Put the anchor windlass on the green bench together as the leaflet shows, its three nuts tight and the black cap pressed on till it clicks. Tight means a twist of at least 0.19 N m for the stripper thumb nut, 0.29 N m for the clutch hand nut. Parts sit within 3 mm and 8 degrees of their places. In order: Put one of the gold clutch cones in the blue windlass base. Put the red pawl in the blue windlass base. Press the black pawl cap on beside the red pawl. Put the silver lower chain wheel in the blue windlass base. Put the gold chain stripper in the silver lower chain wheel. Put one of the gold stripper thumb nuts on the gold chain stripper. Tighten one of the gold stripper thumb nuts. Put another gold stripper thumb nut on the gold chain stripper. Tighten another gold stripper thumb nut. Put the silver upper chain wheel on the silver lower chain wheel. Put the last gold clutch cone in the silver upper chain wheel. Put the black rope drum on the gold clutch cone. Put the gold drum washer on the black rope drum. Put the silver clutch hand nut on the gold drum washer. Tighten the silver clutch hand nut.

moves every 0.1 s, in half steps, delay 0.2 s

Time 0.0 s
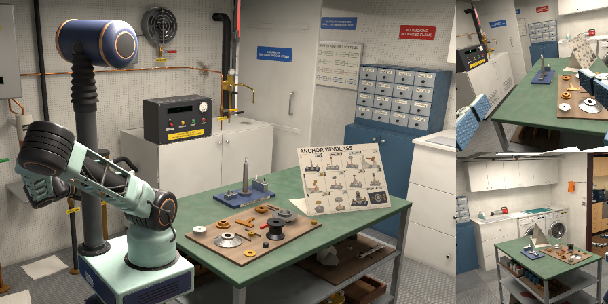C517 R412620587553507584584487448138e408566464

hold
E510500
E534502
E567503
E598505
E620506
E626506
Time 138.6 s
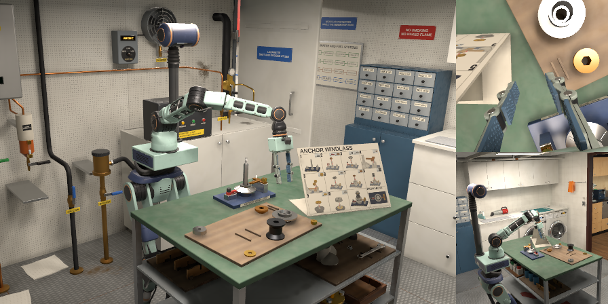C517 R567664705516596478419500441049e468584725

R549528408484470481503
R551530407484470481500
R552530405483470483500
R549528408485472484500
R546530415485474484500
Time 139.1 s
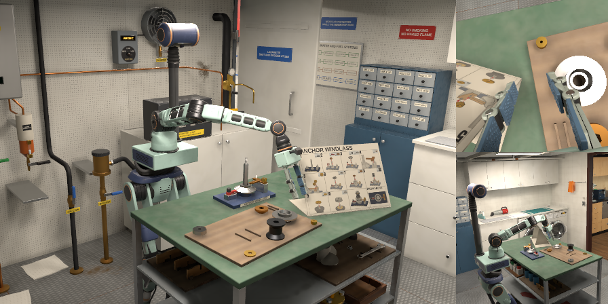C517 R582672678539588473442501419052e470600720

R532536438489482488500
R517538467494492492500
R508522488
hold
hold
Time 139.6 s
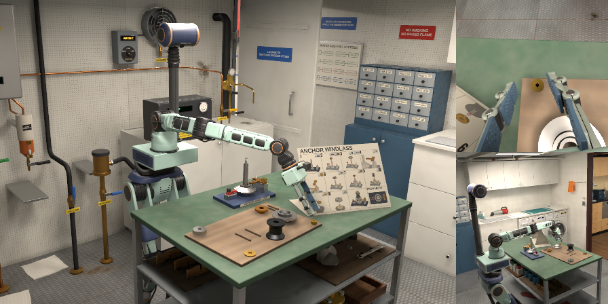C517 R590680664550582474454500411052e475614721

hold
hold
R504514495500500500487
R506530492
R507538495
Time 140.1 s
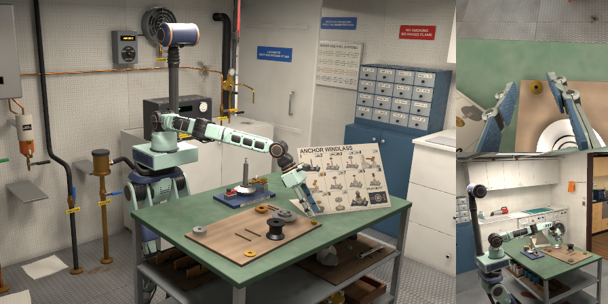C517 R590681664550582473454499411052e476615721

R501530498
R500518500
R500510500
hold
hold
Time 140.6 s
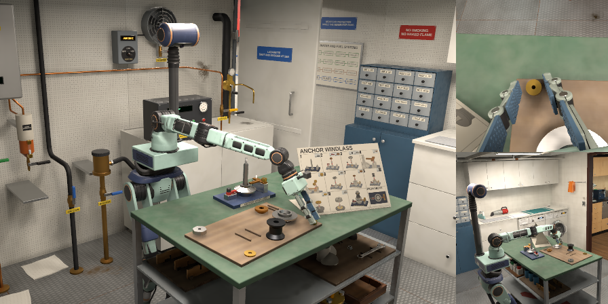C517 R591688663550582473454499411039e478620722

hold
R500500500499500502460
hold
hold
hold
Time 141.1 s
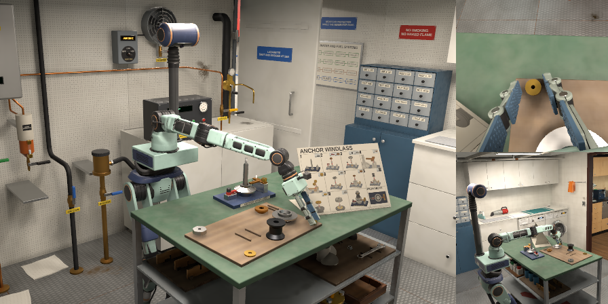C517 R591688663550582473454499411033e478620722

hold
hold
hold
hold
R500480500
R499458504
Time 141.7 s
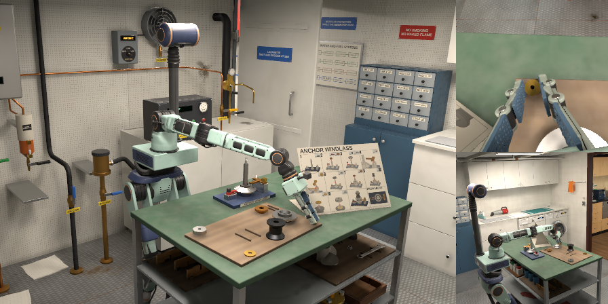C517 R591688663550582473454499411024e478620722

R486442525501498498500
R472438552501496498500
R460438568500494500500
R455446580502494501500
R453456586503494500500
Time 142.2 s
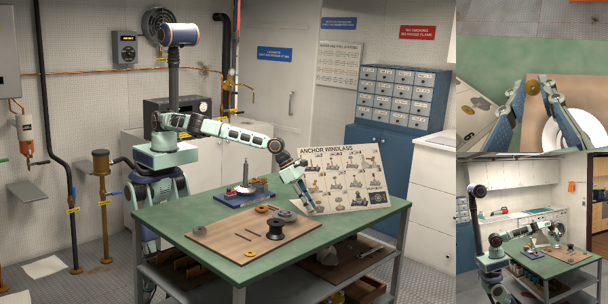C517 R584673675551582473456498410024e465603716

R452462588503494500500e439432495
R449470591502494501500e445436503
R451478592502494501500e453440510
R449484593502494501500e457444513
R448492592503494503500
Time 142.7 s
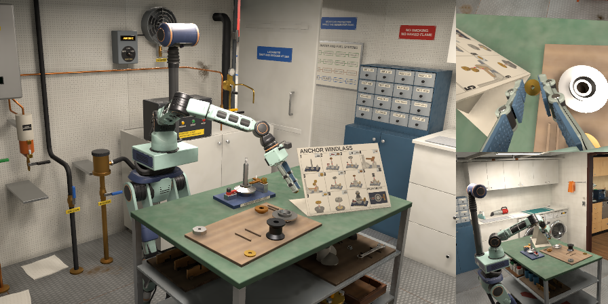C517 R571666697553582476460499408024e449583716

R449498593
R448498595502494501500
R449498593e472456524
R449500593502496501500e476462522
R449500593502494501500e479462524
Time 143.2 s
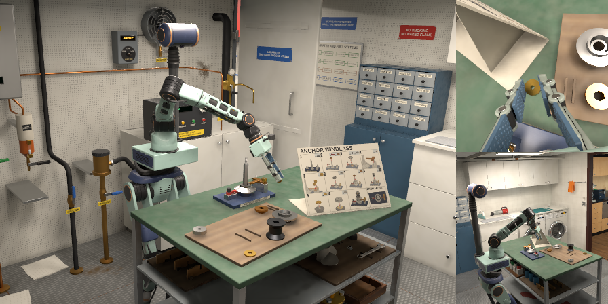C517 R555664722553582478463499407024e440569722

R448500592502494501500e482464524
R449500591502496501500e485470524
R454502582500496500500
R468512559
R484520534502498501500
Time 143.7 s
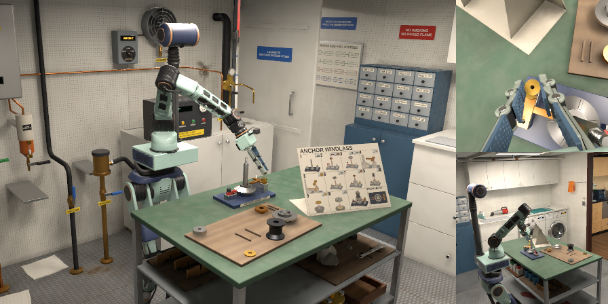C517 R540665746554582480467499406024e435559729

R494518513
hold
hold
hold
R491502513
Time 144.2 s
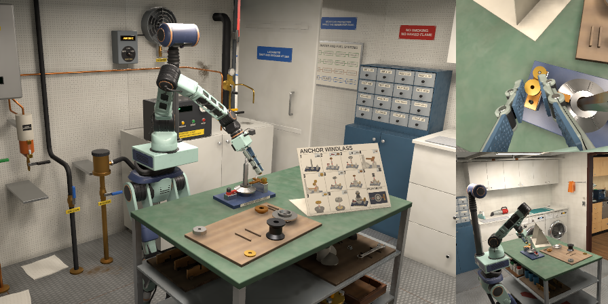C517 R538668750554582481468499405024e436560729

R484504525
R483504523
R490506515
R495508506499498502500
R497510503
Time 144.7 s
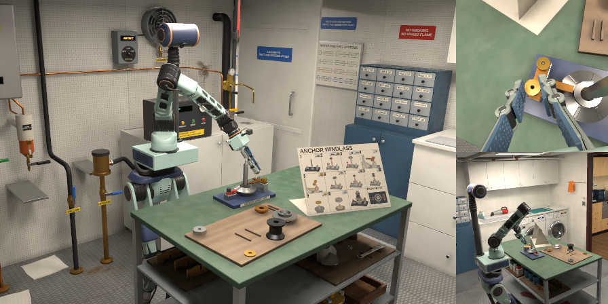C517 R535669754554582481468499405024e436559729

R499508502500500500500
R500508500
R500508500
R500508500
R500506500
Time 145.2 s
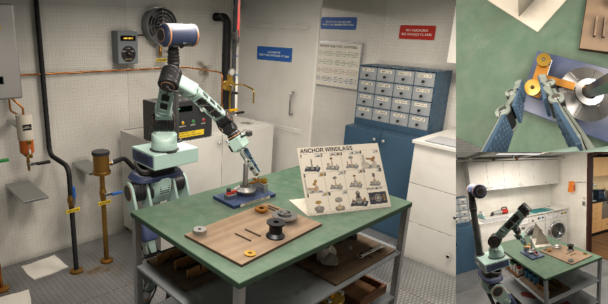C517 R535671755553582481468498405024e438561728

R500502500
hold
hold
R500506500
R500512500500500500510
hold
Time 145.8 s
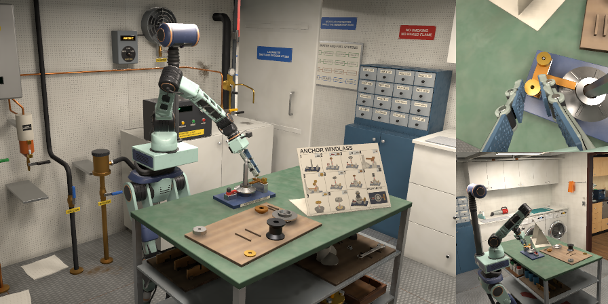C517 R535673755553582481468498405024e439562728

hold
hold
hold
R501502498502500510500e508494506
R501502498506500521500
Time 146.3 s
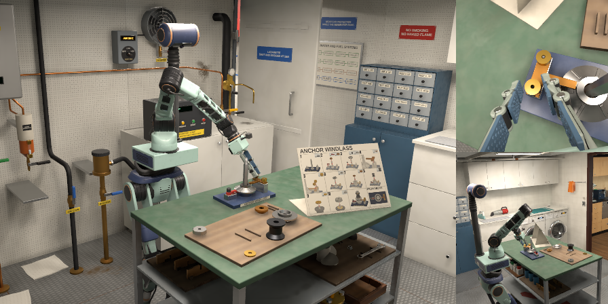C517 R534673755553583481468498405034e439563727

R504502498511502528500
R504500498512502532500
R504502498513500534500
R503502500513500534500
R502502501513500534500
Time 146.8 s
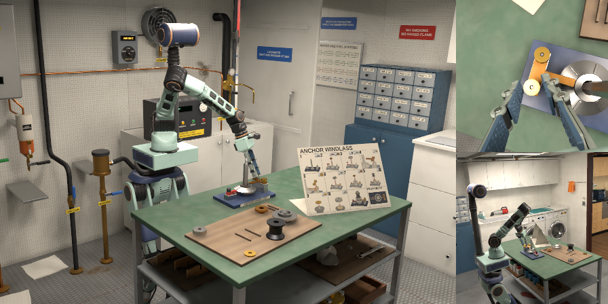C517 R535674754530595488468498405034e446562729

R500502500513500534500
R501504498511500530500
R500502500508500525500
hold
R500500500500500503500
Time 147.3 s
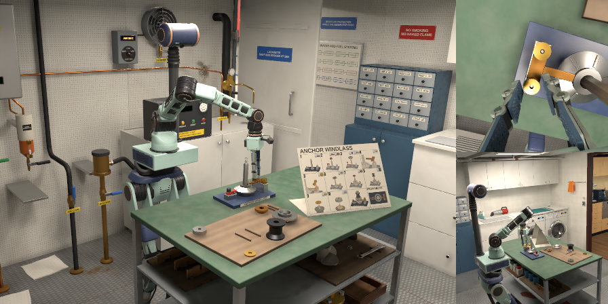C517 R536674754501600499469499405034e457573726

hold
hold
R500502500500502500500
R500504500500496500500
R502504501500458500500e502520486
R502502501499418502500
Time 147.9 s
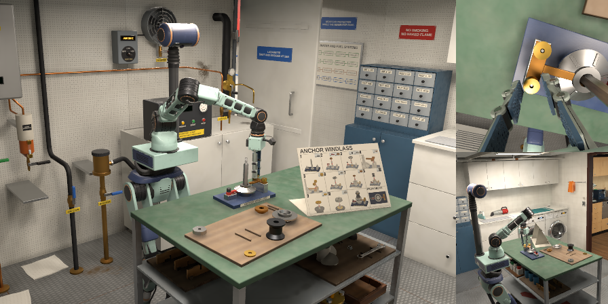C517 R536674754499600499469499405034e458573726

R498500499499402502500
R498500499500398500500e495534478
R500500500500396500500
R500500500499398502500
R500500500499398502500e500532484
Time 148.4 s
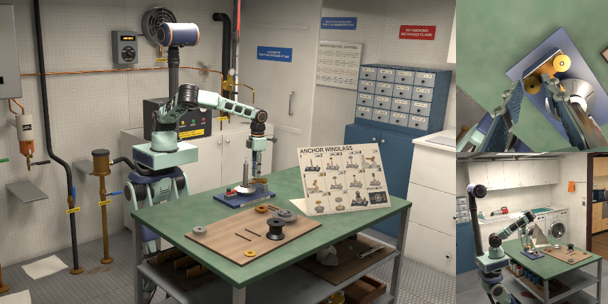C517 R536674755499600499547500412034e458582720

R500500500499398502500
R500500497499400502500
R500500500500398500500e499532486
R500500500500396500500
R498500499499398502500
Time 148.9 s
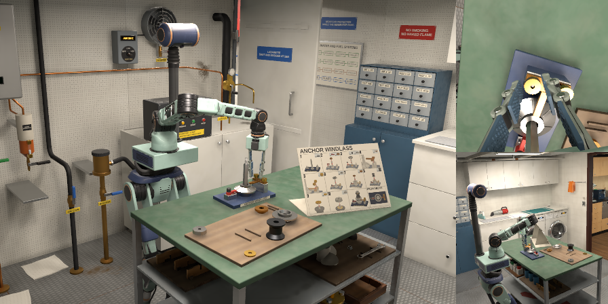C517 R536674755499600499599501489034e457590716

R500500500499398502500e502526491
R502500501499398502500
R500502500499396502500
R500500500500406500500e501524493
R500500500500444500500
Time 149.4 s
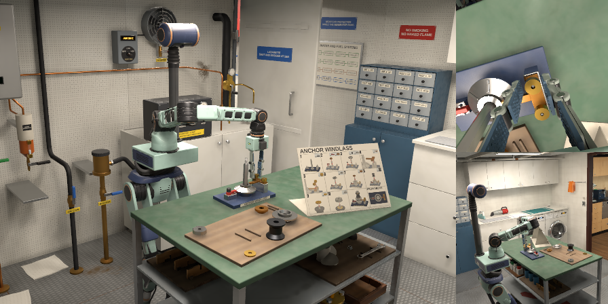C517 R536674755499600499555501583034e458596714

R500502500500482500500
hold
R500500500499500502465
hold
R500500500500500500500
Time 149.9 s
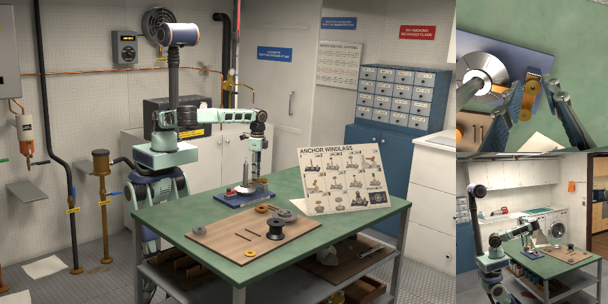C517 R536674755499600499532501595034e458598714

hold
hold
hold
hold
hold
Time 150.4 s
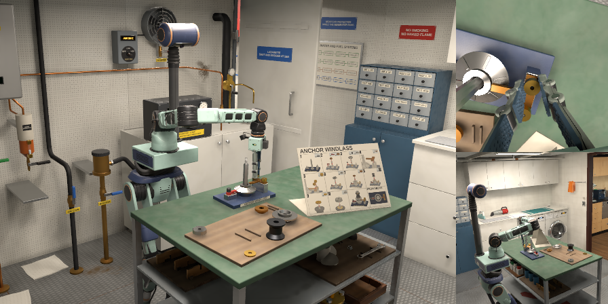C517 R536674755499600499532501595024e458598714

R500502497500508500500
R500504497500548500500
R500504497500588500500e497486503
R500504497501608498500
R500504497501610498500
R498502499500610500500
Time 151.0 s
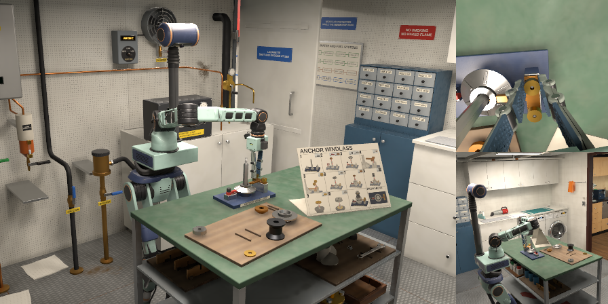C517 R536674755499600499577501563024e458595715

R497502497500610500500e498476509
R497502497500612500500
R497502497500610500500
R497502497500612500500e500470513
R497502497500612500500
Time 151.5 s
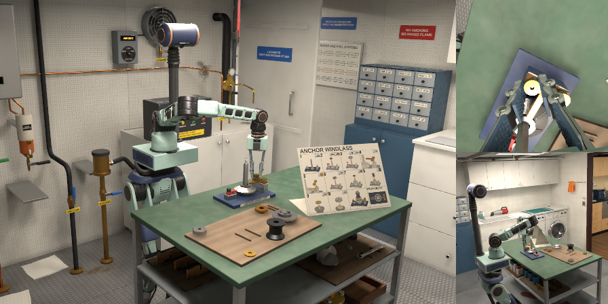C517 R536674755499600499594501466024e458587718

R496502499500612500500
R496502499500612500500e500470516
R496502499500610500500
R497502500500610500500
R496502502500612500500
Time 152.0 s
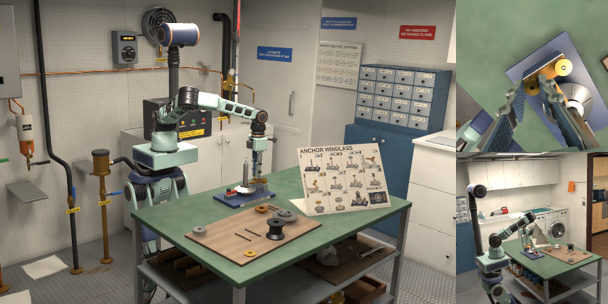C517 R536674754499600499506499400024e458579722

R496502502500610500500e503468524
R496502502500610500500
R496502502503612500500
R497504503503610500500
R496504505500612500500
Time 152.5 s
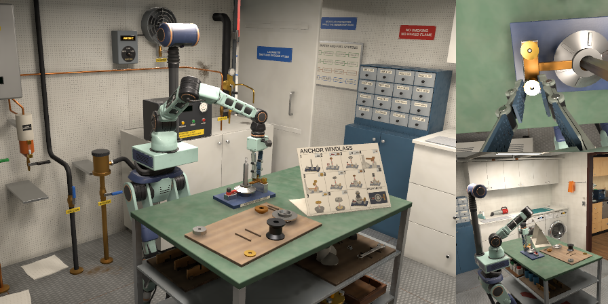C517 R536674754499600499423499436024e459570729

R496504505500612500500e507470532
R496504505500612500500
R498504506501610498500
R498504506501610498500
R498504506501610498500
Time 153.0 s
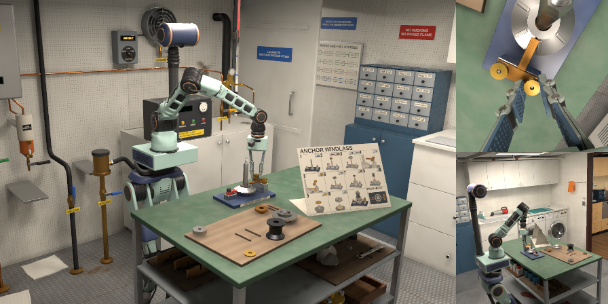C517 R536674754499600498410500544024e461561739

R499504504502604501500
R499504504502564501500
R499504504500524500500
hold
hold
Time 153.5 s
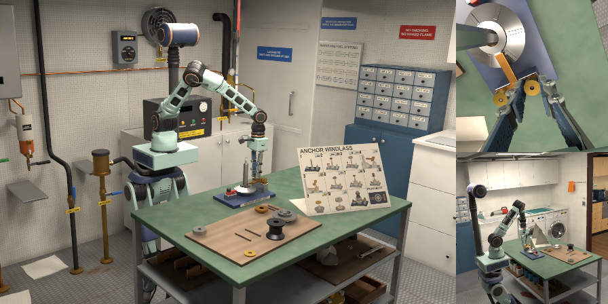C517 R536674754499600499451501587023e463557746

R499504504500500500511
hold
hold
hold
hold
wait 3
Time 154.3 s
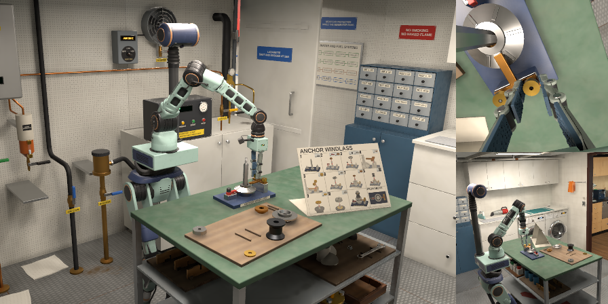C517 R536675755499600499451501587035e463557746

R500500500500492500500e496506489
R500500500500456500500
R498500499502418501500
R498498499502400501500
R501498498500398500500
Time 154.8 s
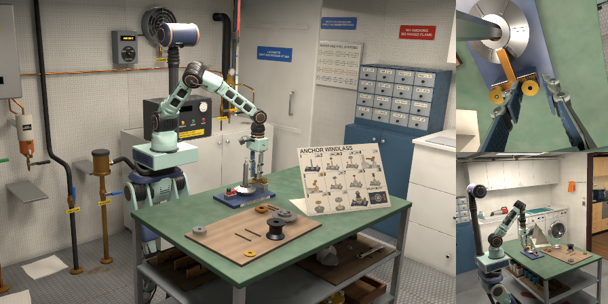C517 R536675755499600499425500567035e462559742

R501500498500398500500
R500500500499398502500
R500500500499398502500e493530465
R500500500500400500500
R501500498500398500500
